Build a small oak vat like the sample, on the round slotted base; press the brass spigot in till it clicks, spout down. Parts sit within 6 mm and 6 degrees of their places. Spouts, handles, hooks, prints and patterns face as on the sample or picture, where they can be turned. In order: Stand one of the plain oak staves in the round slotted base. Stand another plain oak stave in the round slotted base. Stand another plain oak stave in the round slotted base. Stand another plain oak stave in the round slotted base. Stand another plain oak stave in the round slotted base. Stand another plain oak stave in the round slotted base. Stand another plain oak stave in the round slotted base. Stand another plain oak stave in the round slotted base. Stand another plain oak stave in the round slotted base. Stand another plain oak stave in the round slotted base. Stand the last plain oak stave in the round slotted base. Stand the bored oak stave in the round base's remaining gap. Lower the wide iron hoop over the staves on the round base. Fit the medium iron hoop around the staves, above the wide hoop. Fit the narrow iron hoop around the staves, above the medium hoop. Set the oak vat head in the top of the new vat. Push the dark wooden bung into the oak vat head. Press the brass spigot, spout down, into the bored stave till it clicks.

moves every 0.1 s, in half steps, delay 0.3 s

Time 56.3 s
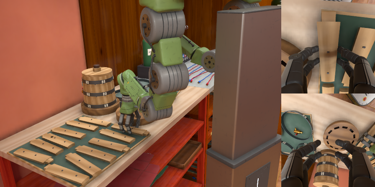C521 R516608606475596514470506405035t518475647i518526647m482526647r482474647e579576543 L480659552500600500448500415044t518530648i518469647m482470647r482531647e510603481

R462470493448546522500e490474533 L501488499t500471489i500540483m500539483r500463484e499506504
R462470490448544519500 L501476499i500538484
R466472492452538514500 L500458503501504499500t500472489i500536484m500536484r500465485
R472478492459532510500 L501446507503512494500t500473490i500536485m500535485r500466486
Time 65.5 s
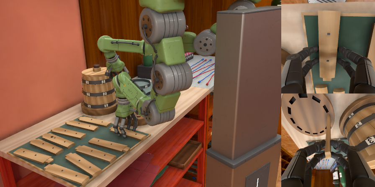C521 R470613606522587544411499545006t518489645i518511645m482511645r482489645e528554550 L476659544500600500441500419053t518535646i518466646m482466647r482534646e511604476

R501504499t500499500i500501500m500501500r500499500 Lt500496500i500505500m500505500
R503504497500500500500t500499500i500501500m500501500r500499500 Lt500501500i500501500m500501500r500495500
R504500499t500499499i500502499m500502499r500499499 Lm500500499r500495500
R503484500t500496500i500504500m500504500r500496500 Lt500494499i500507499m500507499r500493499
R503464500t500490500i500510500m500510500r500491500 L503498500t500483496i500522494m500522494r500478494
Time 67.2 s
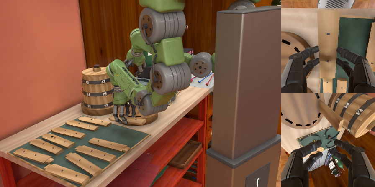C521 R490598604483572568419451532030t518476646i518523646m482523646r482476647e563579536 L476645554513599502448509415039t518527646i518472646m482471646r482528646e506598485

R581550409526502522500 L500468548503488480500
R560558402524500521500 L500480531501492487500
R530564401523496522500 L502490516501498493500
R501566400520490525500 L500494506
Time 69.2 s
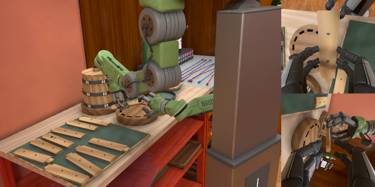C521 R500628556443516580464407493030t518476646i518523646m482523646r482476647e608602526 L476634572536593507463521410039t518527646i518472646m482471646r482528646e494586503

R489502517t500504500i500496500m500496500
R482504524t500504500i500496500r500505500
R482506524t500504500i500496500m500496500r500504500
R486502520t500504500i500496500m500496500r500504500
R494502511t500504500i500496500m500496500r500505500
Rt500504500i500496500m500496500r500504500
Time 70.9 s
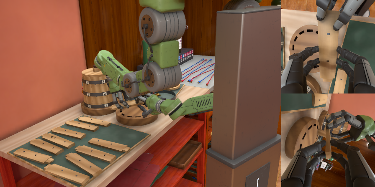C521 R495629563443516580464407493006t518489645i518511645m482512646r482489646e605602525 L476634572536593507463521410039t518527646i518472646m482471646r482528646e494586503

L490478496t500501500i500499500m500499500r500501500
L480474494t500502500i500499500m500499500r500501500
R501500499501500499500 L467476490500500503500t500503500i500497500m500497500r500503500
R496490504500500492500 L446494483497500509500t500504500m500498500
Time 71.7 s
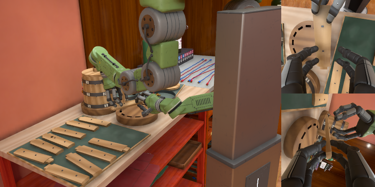C521 R494628563443518580460408493006t518489645i518511645m482512646r482490645e605602525 L467630570533594506462519409050t518533646i518467647m482467646r482532646e491584503

R456426553480496435500 L388526468499504518500
R455434551478490434500 L388526468497504520500
R455446551476486434500 L389526467497504520500
R454458550473482437500 L391524468497504520500
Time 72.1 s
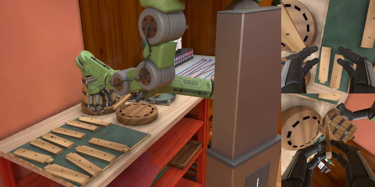C521 R488616573455545578430428501006t518489645i518511645m482512646r482490645e595598523 L445635564523597504458514410052t518534646i518466647m482466646r482534646e483584504

R454466547471482441500 L392524470497504520500
R456474541471482446500 L398524472497504520500
R462478538473484456500 L409522472497504517500
R471486533480488472500 L433518479499502513500
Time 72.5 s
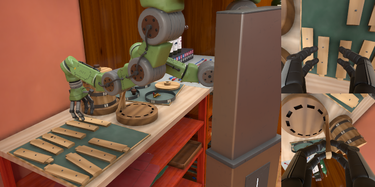C521 R478607583476573564405467501006t518490645i518511645m482512646r482490645e569587528 L421641557511599502454507412052t518534646i518466647m482466646r482534646e474583505

R478494526489492486500 L462514488499502510500
R487500518 L489512494
R492502514 L501510499
R497502509
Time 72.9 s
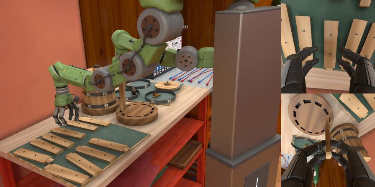C521 R471605591493587549400495495006t518490645i518511645m482512646r482490645e549571537 L403646552502600500452501412052t518534646i518466647m482466646r482534646e465580506

L504500499
hold
hold
hold
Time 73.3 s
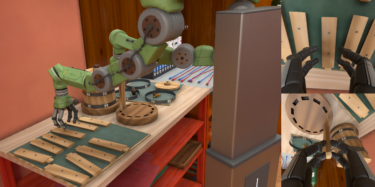C521 R469606593493588548400495494006t518490645i518511645m482512646r482490645e545569540 L402648552500600500451500413052t518534646i518466647m482466646r482534646e464580506

hold
hold
R507498499 L507496499
R506498500
L504496499
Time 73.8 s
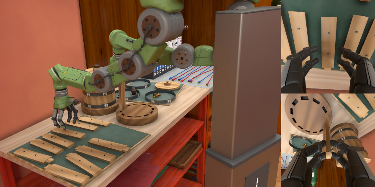C521 R468606593493587548400495494006t518490645i518511645m482512646r482490645e545569540 L402648552500600500451500413052t518534646i518466647m482466646r482534646e465580506

Rt500522488m500466479r500532481
hold
R503500503 L501506499
R504506513500498503500 L501520499
R504512516499498504500 L500534497
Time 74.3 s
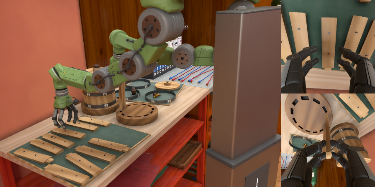C521 R469606593493587548400495494006t518489645i518511645m482512646r482490645e545569540 L403648552500600500451500413052t518534646i518466647m482466646r482534646e465580506

R506518508 L501542499500498500500
R504522501 L501538499
R503524500 L503530497501500501500
R504526499 L503518497
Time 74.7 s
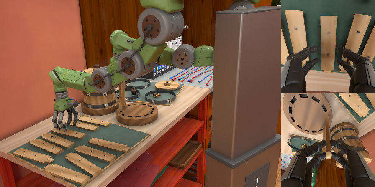C521 R468607595491588548400494493006t518489645i518511645m482512646r482489645e546570541 L402652552500600500451500413052t518534646i518466647m482466646r482534646e464580506

R504530499
R504528499
hold
hold
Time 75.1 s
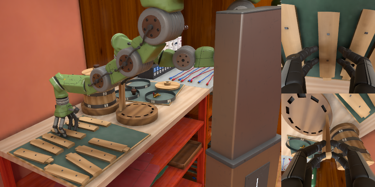C521 R468611596490587548401493493006t518490645i518511645m482512645r482490645e546572541 L402659551500600500452500413052t518534646i518466647m482466646r482534646e463579506

R503512500
hold
hold
hold
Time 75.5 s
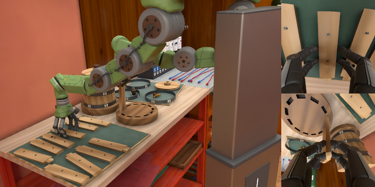C521 R469613596490587548401493493006t518490645i518511645m482512645r482490645e546573541 L402659552500600500452500413052t518534646i518466647m482466646r482534646e463579507

L500500500
hold
hold
hold
R503508500t500513494i500481491m500480490r500519491 L504500499t500496500i500505500m500505500r500495500
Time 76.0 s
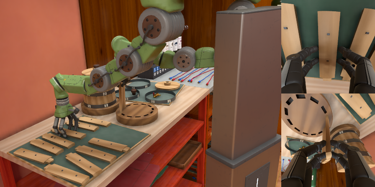C521 R468613595490587548401493493006t518490645i518511645m482512645r482490645e546573541 L402659552500600500452500413052t518534646i518466646m482466646r482534646e463579507

R503506500t500501500i500498500m500498500r500502500
Rt500499500i500501500m500501500r500499500 Lt500496500
R506504500500500500500t500499500i500501500m500501500r500499500 L503498500t500496500i500505500m500500501r500495500
Rt500498500i500501500m500501500r500499500 Lt500501500i500505500r500501500
R503500497t500498500i500502500m500502500r500498500 Lt500500501i500501500m500501500r500499500
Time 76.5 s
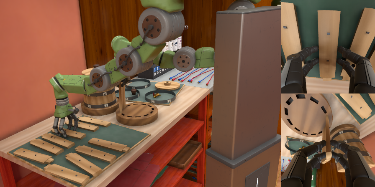C521 R468613595490587548401493493007t518489645i518512646m482513646r482489646e546573541 L402659552500600500452500412048t518531646i518467647m482469646r482531646e462579507

R504492487t500491500i500508500m500508500r500490500 Lt500490497i500514496m500516496r500485496
R504482473t500491500i500510500m500509500r500489500 L504498499t500478493i500527490m500529490r500470490
R505474455501500501500t500493501i500508501r500492501 L503488497t500472490i500537485m500538484r500462484
R507468442501500507500 L504474496t500474490i500536485
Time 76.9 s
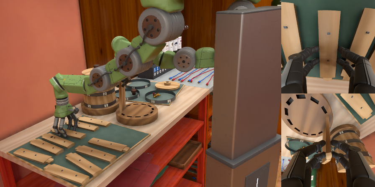C521 R469613595490587548401493493012t518486646i518514646m482515646r482487646e547573541 L402659552500600500452500413045t518531647i518470647m482469647r482531647e462579507

R508470443503500517500m500501500 L506456497500498500500
R510470448506498528500t501499500 L513444499500496497500
R519474443506496540500 L523438503500490492500
R528480432505492549500 L537438503500484483500
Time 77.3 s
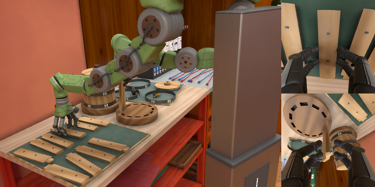C521 R469609588489587548401491493030t518477646i518523647m482524646r482477647e549573537 L401657552500600500452500412039t518527646i518472646m482471646r482528646e463580506

R531498415502494555500 L552430504501476476500
R525514404500496559500 L562418502498470470500
R499524404499502564500 L568412502496466468500
R468526413498506565500e551530486 L566414504494466466500e494462503
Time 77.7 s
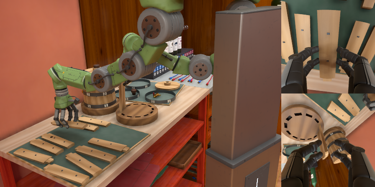C521 R471604575465579550407466489031t519477647i518524647m482524646r482477647e564582530 L406646552506600501458503409039t518527646i518472646m482471646r482528646e464579506

R434520430495510565500e515542487 L564420504494468466500e494446503
R419512445495510562500 L555428504494472469500
R430504462496506547500e483528494 L542446503494480475500e499428501
R457502475497502531500e482514496 L530464501494488483500
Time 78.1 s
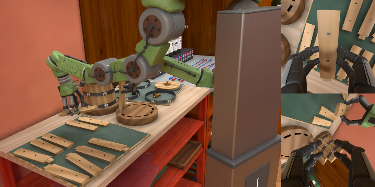C521 R470606557436558551429430490031t519476646i518524647m482524646r482477647e584592523 L419629553526597503480508402039t518527646i518472646m482471646r482528646e465573505

R482498487 L518480498497494492500
hold
R503498500500498503500 L507496499
R503500500
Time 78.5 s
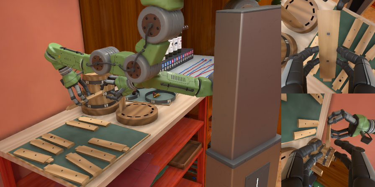C521 R456607548423535553456410496031t519476646i518524647m482524646r482477647e581597522 L428618554540591504496506400039t518527646i518472646m482471646r482528646e465561505

hold
hold
hold
R503498500
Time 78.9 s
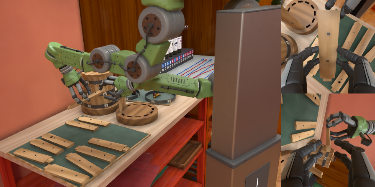C521 R456607548422533553459409496031t519476646i518524647m482524646r482477647e581598522 L429617554542591504497506400039t518527646i518472646m482471646r482528646e465560505

hold
hold
R494502506t500505500i500494500m500496500r500505500
R483506511501500499500
R476510516t500505500m500496500r500505500
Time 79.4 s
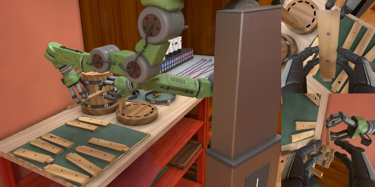C521 R455607548422533553459409496031t519476646i518524647m482524646r482477647e581598522 L429617554542591504497506400039t518527646i518472646m482471646r482528646e465560505

R475510517t500505500i500494500m500496500r500506500
R483508514t500505500i500494500m500496500r500505500
R493504507t500505500i500494500m500496500r500506500
R501500501t500505500i500494500m500496500r500506500
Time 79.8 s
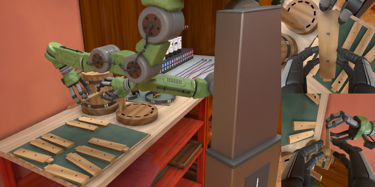C521 R451609550422533553458409495020t519482646i518518647m482520646r482482647e577598522 L429617554542591504497506400039t518527646i518472646m482471646r482528646e465560505

Rt500505500i500497500m500496500r500506500
Rt499500500i500499499m500496500r500501499
Rm500496500r500500499
Rt500510496i500484493m500488495r500515493
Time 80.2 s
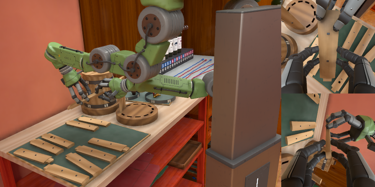C521 R449610552422533553458409495010t519488647i518513648m482515646r482487647e575598522 L429617554542591504497506400039t518527646i518472646m482471646r482528646e465560505

Rt500520490i500471485m500476487r500529485
Rt500527485i500463478m500467480r500538477
Rm500467480
hold
hold
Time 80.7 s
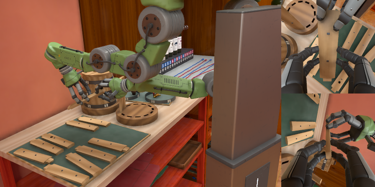C521 R449610552422534553458409495006t518489646i518512646m482512646r482489646e575597522 L429617554542591504497506400039t518527646i518472646m482471646r482527646e465560505

Rr500535478
R504498499
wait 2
R504496499 L503496500t500487496i500519495m500520494r500481495
R506494500500500497500 L503494500t500501500i500501500m500501500r500499500
R513494507504498490500 L499486499i500499500m500499500r500501500
R521494518507496479500 L493478499t500501500i500499500m500499500r500501500
R538492538512492459500 L486480500501502504500t500501500i500499500m500499500r500501500
R551486553517486440500 L484492507503508508500t500503500i500500499m500499500r500502500
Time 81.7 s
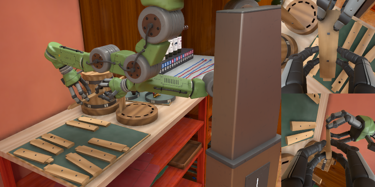C521 R449610552422534553457410495006t518490646i518512646m482512646r482490646e575597522 L429617554542591504497506400041t519528646i518471646m482471646r482529646e465560505

R557480565519478429500 L486528520504518518500t500504500i500497500m500497500r500504500
R561480569518470425500 L485562533507528527500t500504500e514558520
R564480572514466424500 L483590543507536535500
R563480570511462426500 L482598547506540540500
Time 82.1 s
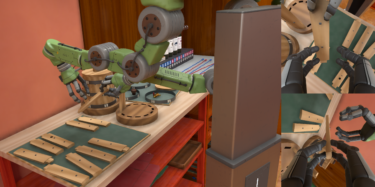C521 R456609559430549551436424485006t518490646i518512646m482512646r482490646e575594524 L426614554540592504495507400045t519530646i518469646m482469646r482530646e464558506

R556480563507462433500 L483598545506542540500
R547484555502466443500 L483588540504538535500
R530490544500476460500 L489568528502528527500
R513498532500486477500t501525486m499467479 L493546518502516518500
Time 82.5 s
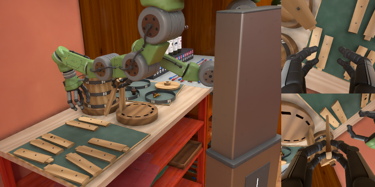C521 R468606573451575544414467461006t518490646i518512646m482512646r482490646e570586529 L421631562520598501470507405051t519534646i518466646m482466646r482533646e467571510

R502502521 L499528507501508510500
R497504514500500497500 L501516501
R499502507
hold
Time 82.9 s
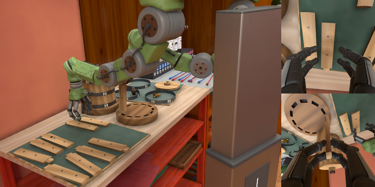C521 R474605582468587537417493445006t518490646i518512646m482512646r482490646e563579535 L417646569502600500451501413052t519534646i518466646m482466646r482533646e471578513

hold
hold
R497504506500498500500 L504514499
R493510513 L504530499
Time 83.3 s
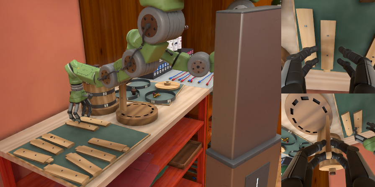C521 R474606584469587537417494445006t519490646i518512646m482512646r482490646e561578536 L417648569500600500450500414052t519534646i518466646m482466646r482533646e471579513

R494516511 L504542499
R499518504 L503540500
R503524500 L504534499
R504524499 L503524497500500503500
R504528499 L506514497
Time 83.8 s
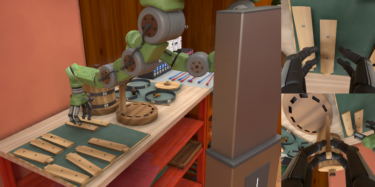C521 R472608586469588537417494444006t519490646i518512646m482512646r482490646e560578537 L417653569501600500450500414052t519534646i518466646m482466646r482533646e471579514

R504530499
R503524500i499464479m499466479r499535479 L503500500t500501501
hold
hold
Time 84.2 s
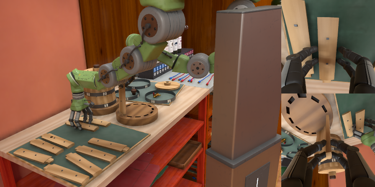C521 R472611586468587537417494444006t519490646i518512646m482512646r482490646e561580537 L417659569500600500450500414052t519534646i518466646m482466646r482533646e470578515

Li500499501m500499501
Rt500519490i499472486m499474485r499527485 Lt500497500i500502501m500502501r500498501
Rt500507497i500490496m500490496r500510496 Lt500495499i500505500m500505500r500496500
R503508500t500499500i500500501m500501500r500500501 Lt500494500i500505500r500495500
R503506500t500499500i500501500r500499500 Lt500495500i500505500m500505500r500495500
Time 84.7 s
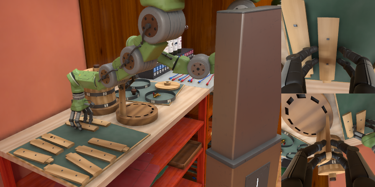C521 R472613586468587537417494444006t519490646i518512646m482512646r482490646e561581537 L417659569500600500449500414053t519535647i518466646m482466646r482533646e470579515

R503504500t500498500i500501500m500501500r500498500 Lt500495500i500505500m500501500r500495500
R503502500t500498500i500502500m500501500 L501498499t500496499i500507499m500507499r500493499
R504498499t500494500i500505500m500505500r500493500 Lt500486496i500522494m500522494r500479494
R507486493t500490500i500511499m500511500r500488500 Lt500477491i500535486m500535486r500467486
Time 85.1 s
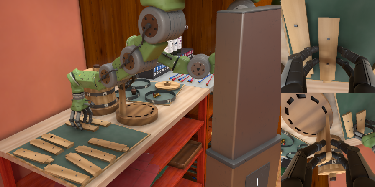C521 R472613586468587537417494444010t519488646i518514647m482515646r482488647e561581537 L418659569500600500450500414044t519529647i518469647m482469647r482530647e470579515

R511472489501500501500i500508499m500509500r500490500 L504496499t500474489i500538483m500539483r500463483
R514462483500500503500i500505500m500505500 L504482499t500475490i500537484m500537484r500464484
R515458476497500506500r500498500 L506466497500498500500
R510462467492502514500t500499500m500499500 L507450490501492496500r500465485
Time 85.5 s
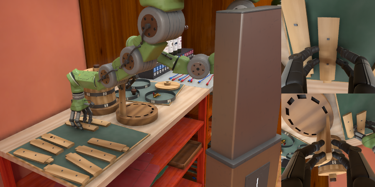C521 R472613586469588537417494444021t519482646i518519647m482519646r482482647e561581536 L417659569500600500450500414040t519527646i518471646m482471646r482528646e470579515

R501472462485504524500 L514442480503482491500
R491478452475506534500 L525438457504458482500
R483480444468506541500 L539438435504434467500
R473492434462504544500 L548434418501416456500
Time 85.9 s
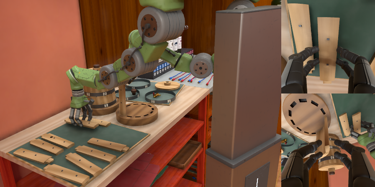C521 R474605581465587535418489445031t519477646i518524647m482524646r482477647e564580535 L418654568501600500452501413039t519526646i518472646m482471646r482527646e471580513

R466508430462504544500 L550430409495410451500
R461530428462504544500 L552432408490412448500
R460548430464502545500 L549436413486418446500
R467556434465502544500 L539450435484438456500
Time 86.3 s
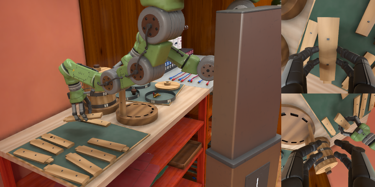C521 R470602570443580519423456454031t519477646i518524647m482523646r482477647e572583533 L425641557519598508492509401039t519526646i518472646m482471646r482527646e473582503

R476554442469502540500 L528466457488460469500
R484542456478500528500 L517484480491480483500
R490526473487500518500 L507494493
R496510487493500510500
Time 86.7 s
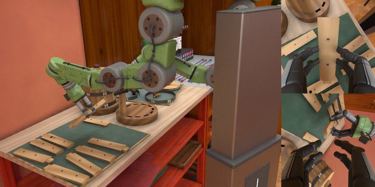C521 R461609554422562502440425471031t519477646i518524647m482523646r482476647e580591529 L435628541543589518547495412039t519526646i518472646m482471646r482527646e475574491

hold
hold
R504500499
hold
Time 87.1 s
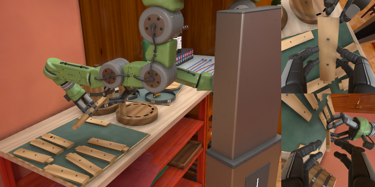C521 R458615548413550496452415481031t519477646i518524647m482523646r482476647e585595527 L436627538548586519554489416039t519526646i518472646m482471646r482527646e475570490

hold
R503500500
hold
R503500500
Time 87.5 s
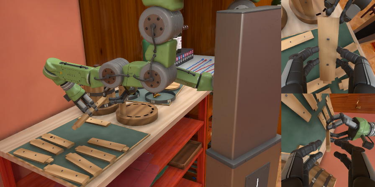C521 R458615548413549496452414481031t519477646i518524647m482523646r482476647e585595527 L437627538548586519554488416039t519526646i518472646m482471646r482527646e475570490

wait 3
R493504499t500504500i500495500m500496500r500505500
R484510499500498500500
R475514497t500504500i500495500m500496500r500505500
R473516499t500504500i500495500m500496500r500505500
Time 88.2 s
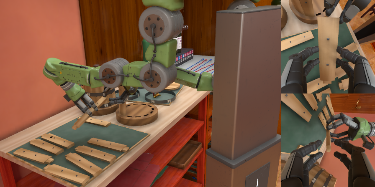C521 R458615548413550496452414481031t519477646i518524647m482523646r482477647e585595527 L437627538548586519554488416039t519526646i518472646m482471646r482527646e475570490

R479510499t500504500i500495500m500496500r500505500
R490506499t500504500i500495500m500496500r500505500
Rt500504501i500495500m500496501r500505500
Rt500504501i500495500m500496501r500505500
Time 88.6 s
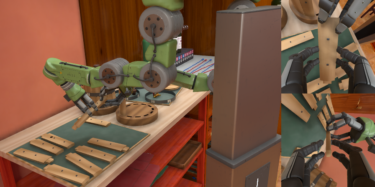C521 R452619548413550495452414481019t519482646i518517647m482518646r482483647e581595528 L436627538548586519554488416039t519526646i518472646m482471646r482527646e475570490

Rt500505500i500499500m500495500r500505500
Rt500506500m500494500r500501500
Rt500506498i500491497m500492497r500508497
Rt500514493i500476489m500478489r500522489
